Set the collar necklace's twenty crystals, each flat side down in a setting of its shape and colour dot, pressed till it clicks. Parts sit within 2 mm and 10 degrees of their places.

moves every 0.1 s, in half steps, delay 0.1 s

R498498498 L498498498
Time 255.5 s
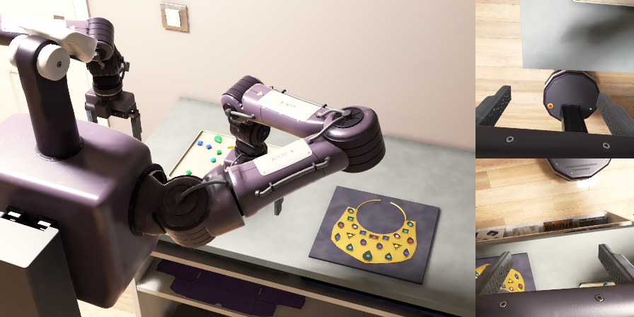C539 R500772546500600500408500540110e542684489 L417766604500600500592500460110e350674580

B502501503
B509502511
B518504522
B526507533
B532509541
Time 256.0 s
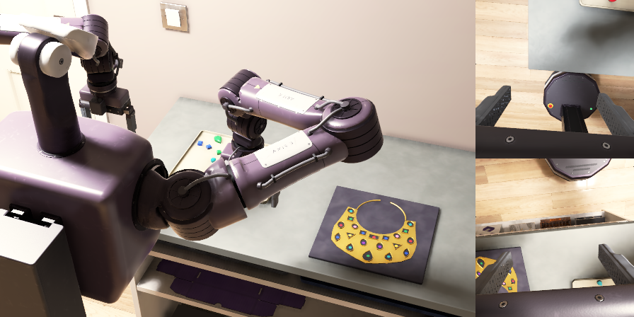C539 R497772554500600500407500536110e542684497 L412765608500600500593500464110e348674581

B538510548
B541512552
B542513554
B542512554
B540511552
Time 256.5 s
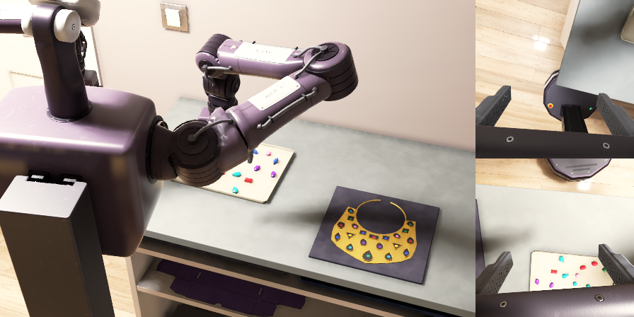C539 R482773592500600500401500517110e538684542 L388766629500600500598500483110e331674589

B537511548
B532509541
B525507532
B517504522
B509502511
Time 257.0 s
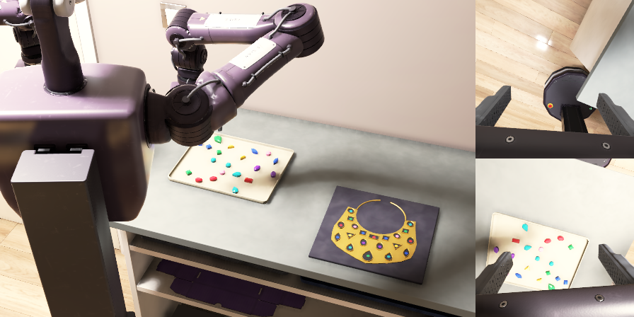C539 R464773620500600499400500501110e527684581 L366766642500600499600500499110e314674592

hold
hold
hold
hold
hold
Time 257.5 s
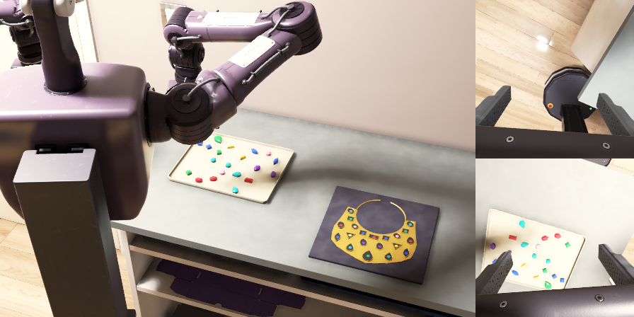C539 R464772621500600500400500500110e525684586 L365766641500600500600500499110e313674593

L498502502
hold
hold
hold
R502500498
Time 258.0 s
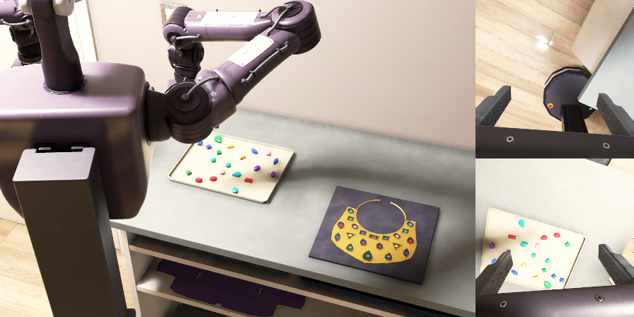C539 R463772621500600500400500500110e525684586 L365766642500600500600500499110e313674593

R507508507e495494503
R516518516500502500500e494490503
R529534534e499504504
R544548549500502500500
R553556556
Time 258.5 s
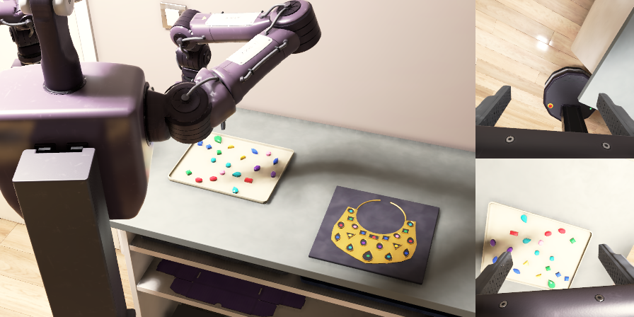C539 R468778627500600500400500501110e525684586 L365766642500600500600500499110e313674593

R553556556502502500500
R544548545502504500500
R532534533
R518520519
R509508507
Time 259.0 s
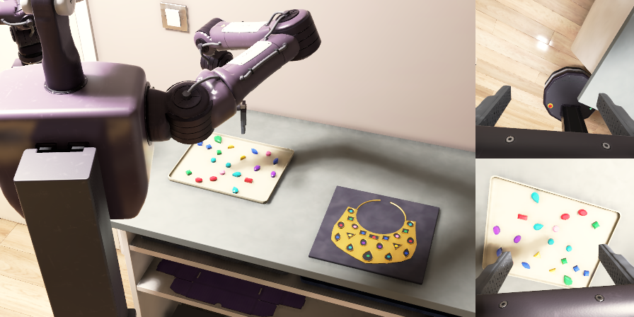C539 R480792641500600500400500504110e524691589 L365766642500600500600500500110e313674593

R504502503
hold
hold
R498498498
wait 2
R499496496
R497496495
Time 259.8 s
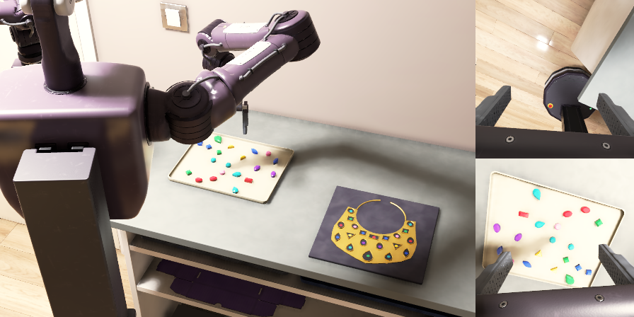C539 R481792641500600500400500504110e524691589 L365766642500600500600500499110e313674593

hold
hold
hold
R501504496 L498504498
R501516496e495518505 L498516498e505518505
R498532498e495536505 L500532498e505536505
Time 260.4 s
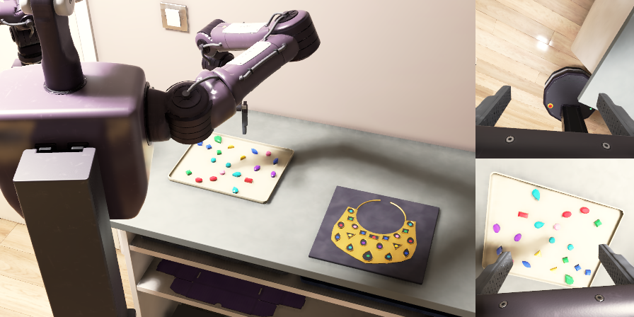C539 R481792641500600500400500504110e524691589 L365767642500600500600500499110e313674593

R498544498e495546505 L500544498e505546505
R500550500e495548507 L500550498e503548506
R500546498e495544507 L498546498e503544506
R498536498e495538505 L498536498e503538505
R499528496e495536503 L499530496e504536503
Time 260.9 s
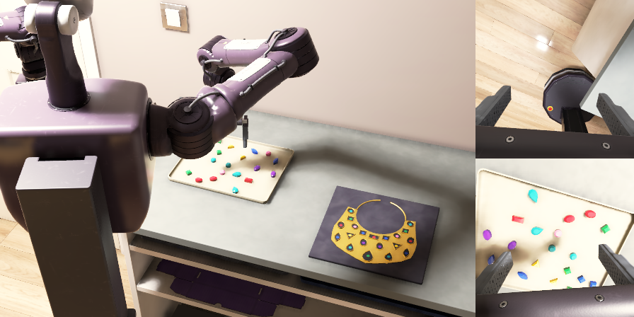C539 R481805641500600500400500504110e524703590 L365779642500600500600500499110e313686594

R500516498e498528502 L499518496e504528499
R500504498
hold
hold
hold
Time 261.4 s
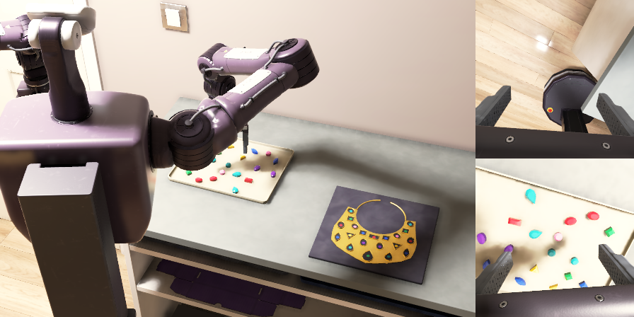C539 R481809641500600500400500504110e524708589 L365783642500600500600500499110e313691593

hold
R496528499500500498460
R494554501500500498460
R494564503500498500460e487542522 L500500498
R494560503e487542518
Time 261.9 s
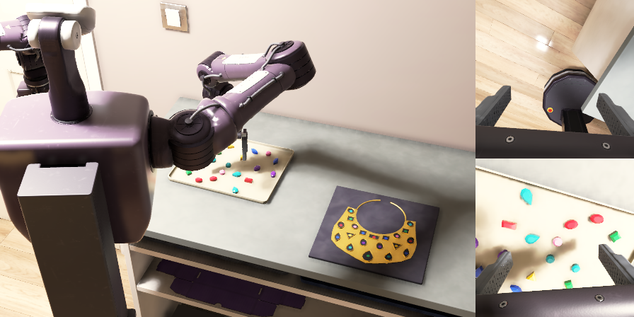C539 R480817641501600500400501503106e523711592 L365783642500600500600500499110e313691593

R496546499502498500460e488532514
R498524500502498500460
R498508498500500500460
R499502496500500500471
hold
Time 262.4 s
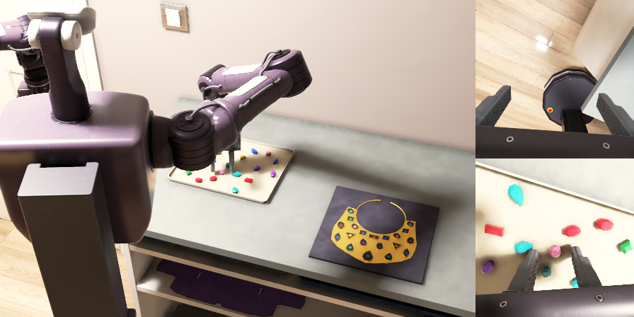C539 R479826642500600500400500502034e521718594 L365783642500600500600500499110e313691593

hold
R500498500
hold
R500502498
R500508498
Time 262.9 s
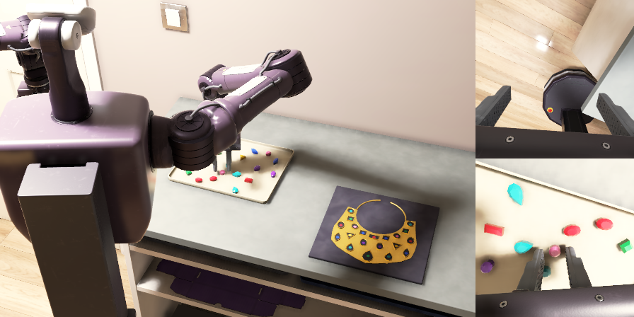C539 R479826642500600500400500502027e521718594 L365783642500600500600500499110e313691593

R500510498
R500508498
R498504498
hold
hold
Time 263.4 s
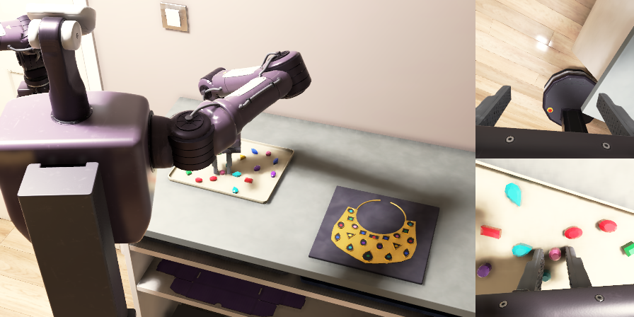C539 R479828642500600500400500502027e521719594 L365783642500600500600500499110e313691593

R500498498500500500473
hold
hold
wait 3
R500496498
R500486498
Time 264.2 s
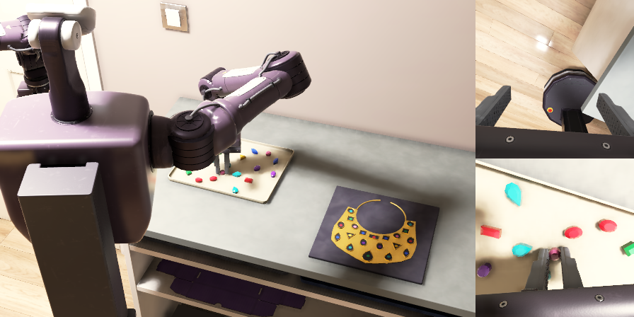C539 R479828642500600500400500502014e521719595 L365783642500600500600500499110e313691593

R501474496
R505468491
R516466484
R534468474500502500500
R552470463
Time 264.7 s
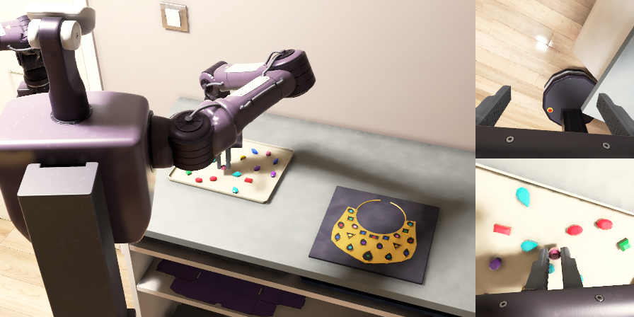C539 R481821641500600500400500502014e524716591 L365783642500600500600500499110e313691593

R568476451500502500500e543490441
R581480443e549494424
R583482441500502500500e546504418
R583484439500504500500
R583486439
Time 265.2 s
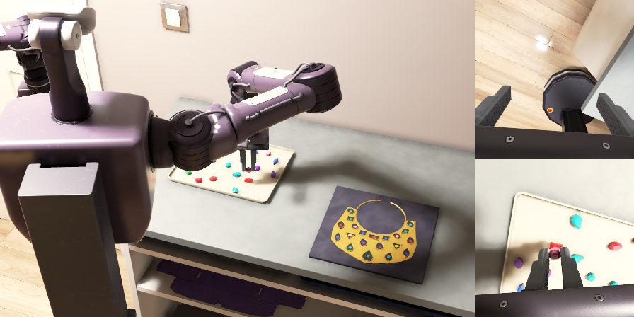C539 R500815628500600500400500504014e537715571 L365783642500600500600500499110e313691593

R583486439498502498500
R581486441498502498500
R583486441
R583486441500502500500
R583486441500504500500e498516425 Le503500505
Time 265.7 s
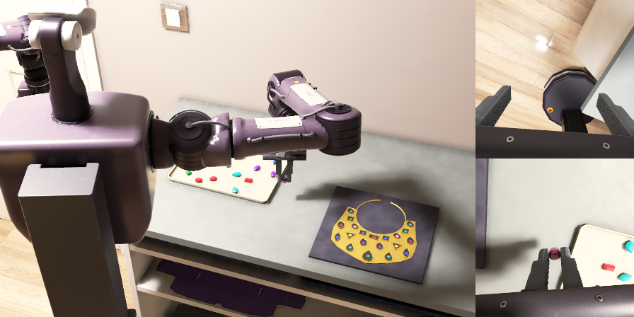C539 R526811610500600500400500506014e544725538 L365783642500600500600500499110e313691593

R583486439e497498437
R583486439498502498500e494490443
R581486441500502498500e493484449
R581486443500504498500e492476456
R572486448e492472469 Le504498503
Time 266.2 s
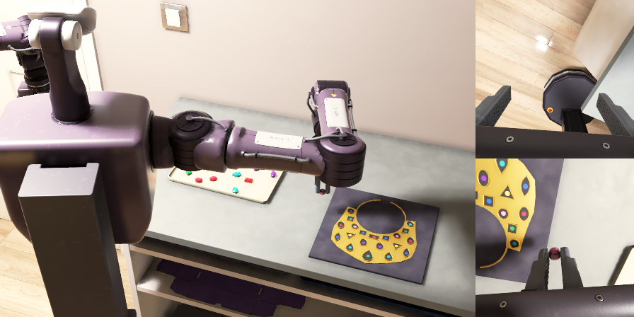C539 R547808595500600500400500508014e543724524 L365783642500600500600500499110e313691593

R559488456500502500500e493472481
R545492466500502500500e496476487
R532492476e497476494
R518494484500502498500e498482498
R509496491e500488502
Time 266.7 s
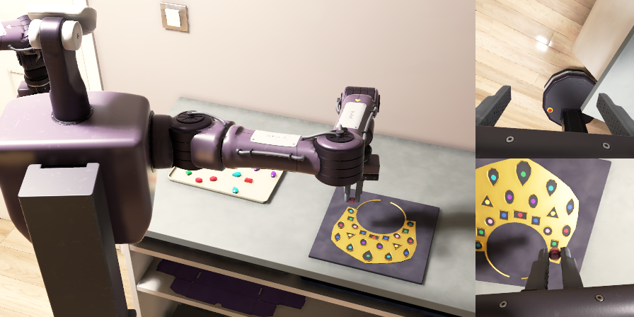C539 R563806584500600500401500511014e541716517 L365783642500600500600500499110e313691593

R503498494e501494506
Re501502504
hold
hold
R500528498e504492515
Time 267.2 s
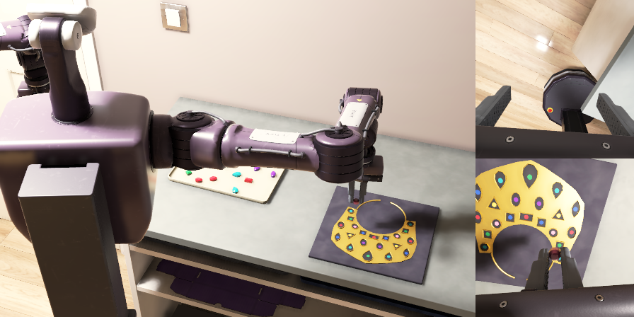C539 R564806584500600500401500511014e540715517 L365783642500600500600500499110e313691593

R500556498e507490525
R500568498e508500529
R502564498500500500500e508510527
R500544498
R500524498
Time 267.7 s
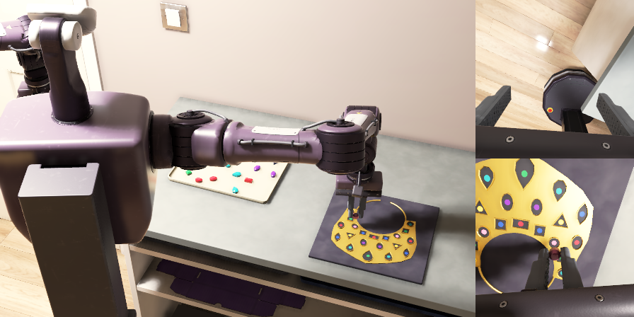C539 R565820583500600499401500511014e542715522 L365783642500600500600500500110e313691593

hold
hold
hold
hold
hold
hold
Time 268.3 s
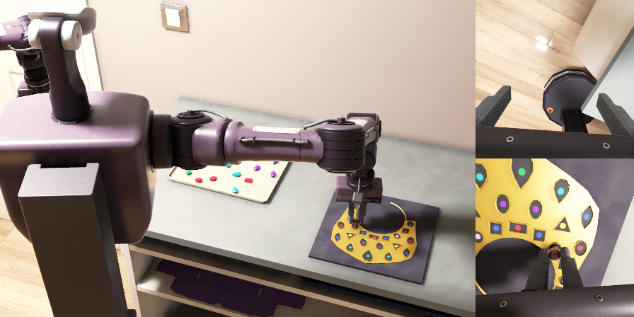C539 R565823583500600500401500511014e542715523 L365783642500600500600500499110e313691593

R496506499
R496514499
R498512498
R498506498
R498504498
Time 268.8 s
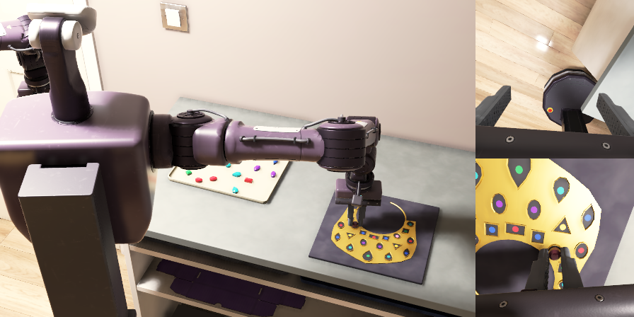C539 R565825583500600500401500511014e543716525 L365783642500600500600500499110e313691593

R498504498
R498508498
R498512498500498500500
R498516498
R498520498
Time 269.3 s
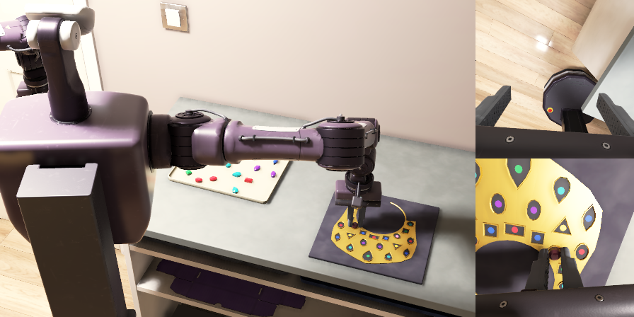C539 R565826583501600500401501510014e543716525 L365783642500600500600500500110e313691593

hold
hold
R498510498
R498504498
R498498498
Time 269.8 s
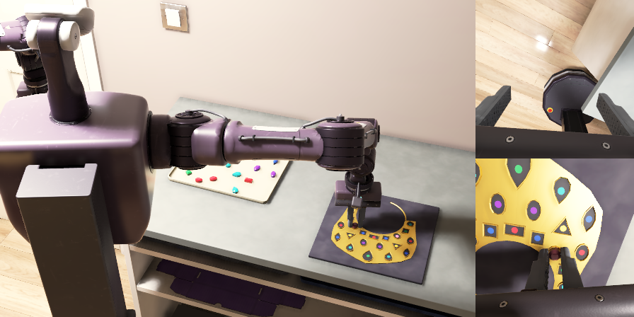C539 R565826583500600500401500510014e543716526 L365783642500600500600500500110e313691593

R498494498
R498492498
hold
hold
hold
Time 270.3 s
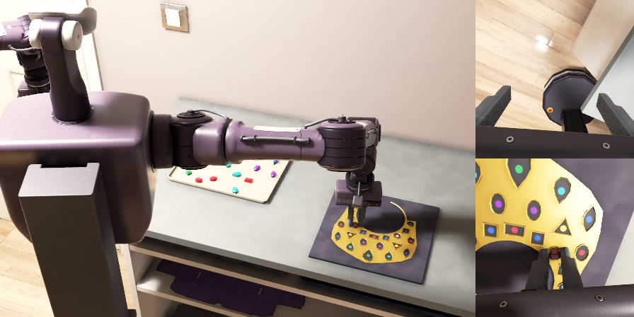C539 R565826583500600500401500510014e543716525 L365783642500600500600500500110e313691593

R498500500
R498502500500500500510
R498502498500500500505
hold
hold
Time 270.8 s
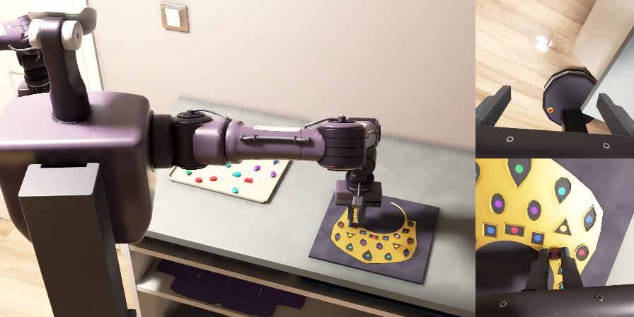C539 R565826584500600500401500510021e543716525 L365783642500600500600500499110e313691593

R498496498
R498486498
R496476499
R493472505500492500500
R486472510500484500514
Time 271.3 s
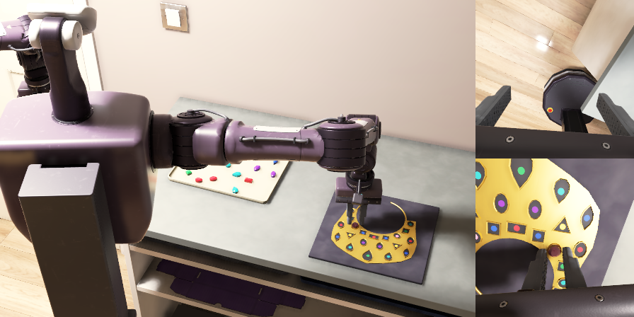C539 R565823584500600500400500509019e542715524 L365783642500600500600500499110e313691593

R477478519500474500500
R470482530500466500500
R460488543500462500500
R451492550500462500500
R446496551500464500500
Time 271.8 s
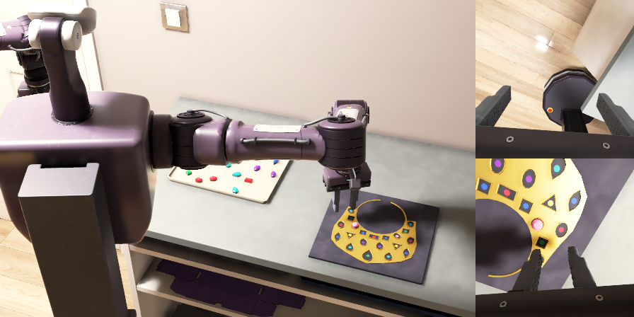C539 R557819592500600500402500480033e543716527 L365783642500600500600500500110e313691593

R448498553502464498500
R448498553500462500500
R448498553500462500500
R448498553500464500500
R448498551500464500500
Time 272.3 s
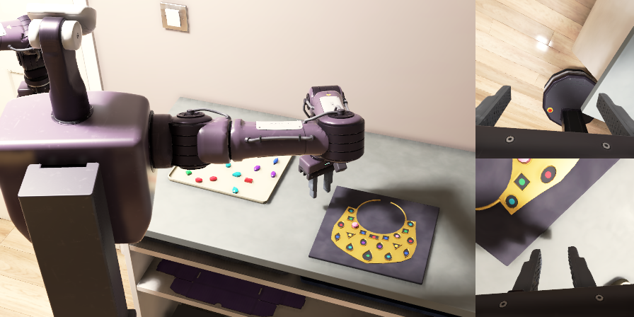C539 R543818608500600500415500447033e544720538 L365783642500600500600500499110e313691593

R448498551500464500500
R448498553500464500500
R450498554502462500500
R448498551502462500500
R448500551500464498500e485514565
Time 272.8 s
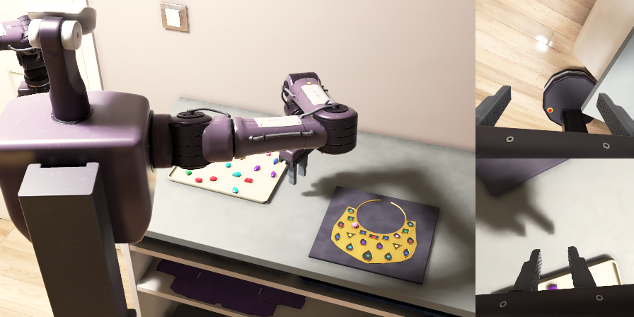C539 R529818623500600500439500421033e543726552 L365783642500600500600500500110e313691593

R450504552500464498500
R455508546500464500500
R460516537500464500500
R472518528502466500500
R479518517500470500500
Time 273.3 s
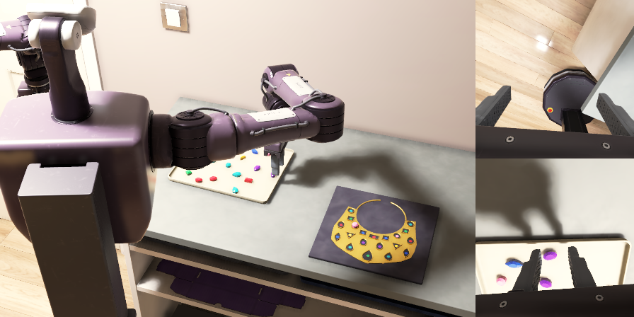C539 R517821636500600500470500405033e539730568 L365783642500600500600500500110e313691593

R486516510500478500500
R491514505502486500500
hold
R498500500
hold
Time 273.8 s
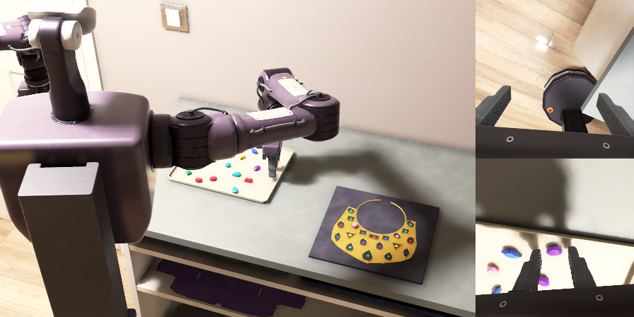C539 R515825638500600500485500401033e537732572 L365783642500600500600500499110e313691593

hold
R498504498
R500512498
R501510496
R498506498
hold
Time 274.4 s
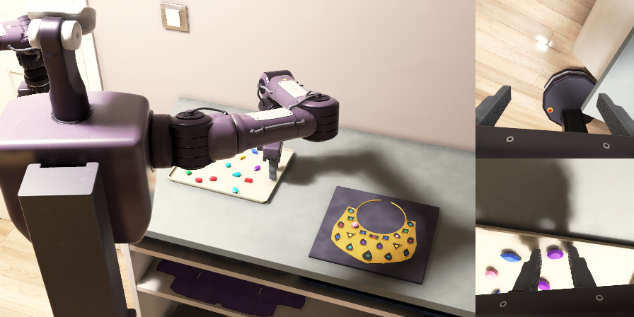C539 R515827638500600500485500401033e536733572 L365783642500600500600500500110e313691593

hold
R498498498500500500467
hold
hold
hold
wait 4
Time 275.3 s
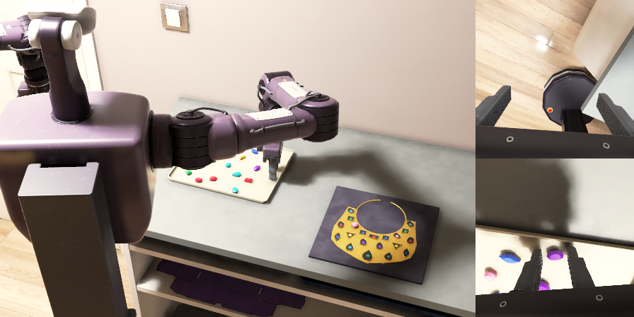C539 R515828638500600500485500401024e536733572 L365783642500600500600500499110e313691593

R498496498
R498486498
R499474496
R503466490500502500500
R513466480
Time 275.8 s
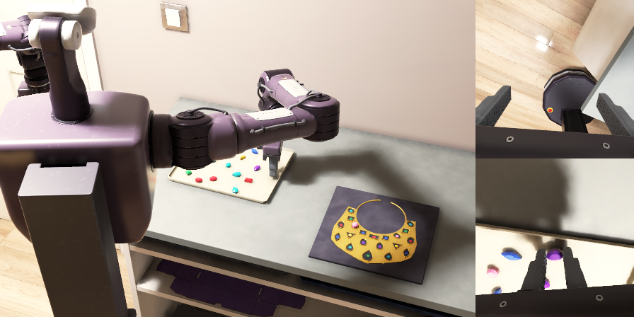C539 R515825638500600500485500401020e537732571 L365783642500600500600500499110e313691593

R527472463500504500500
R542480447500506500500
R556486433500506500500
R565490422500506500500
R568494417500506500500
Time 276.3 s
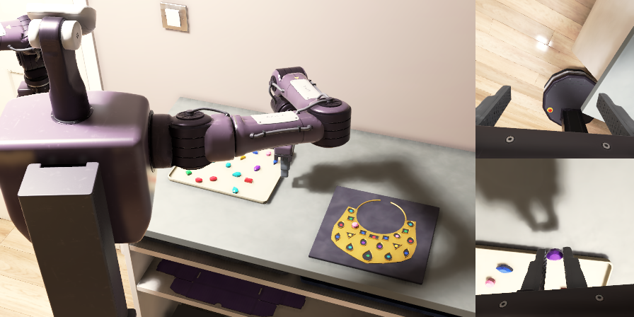C539 R525819627500600500480500402020e542728558 L365783642500600500600500499110e313691593

R569498415498506500500
R568498417498504500500
R568498417500504500500
R568498417502506500500
R569498415500506500500e493476434
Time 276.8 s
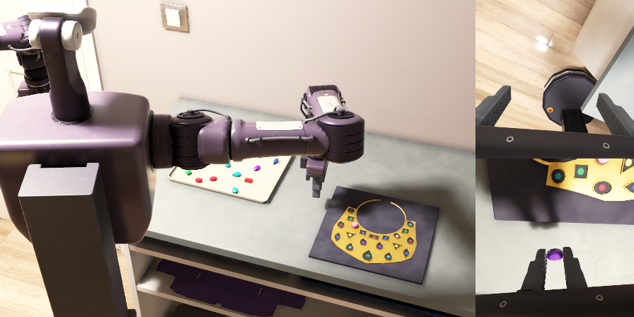C539 R544818604500600500476500403020e544720536 L365783642500600500600500499110e313691593

R569498415500506498500e490482442
R568498417500506498500
R568500417500506500500
R566504418500506500500
R561506428500506500500
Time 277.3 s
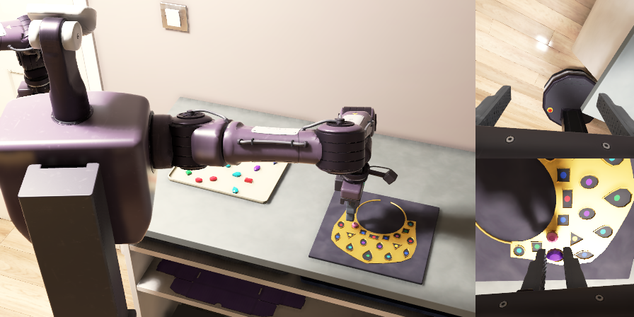C539 R564819581500600500470500405020e541713520 L365783642500600500600500499110e313691593

R549508438500506500500
R537510453500504498500
R527512465500504498500e500506498
R515510478
R508508489500502500500
